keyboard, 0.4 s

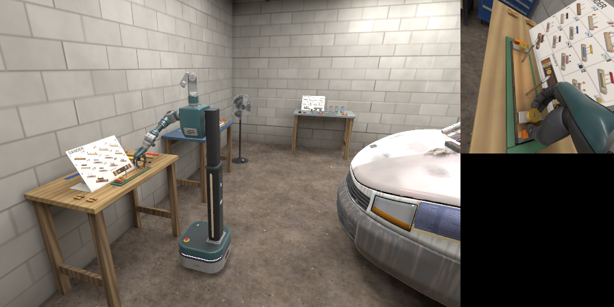R -698 722 1791, 2 100 0, -79 1 -62, 30, tips 15 24 124, 24 69 125, 6 69 125, -10 40 65, -21 38 58. Base. Camera 768, 0 33 94, 100 0 0

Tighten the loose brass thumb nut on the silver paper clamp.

> a1 r1 q2 x3 thumb 0 3 0 index 0 -3 0 middle 0 -3 0 little 0 1 1
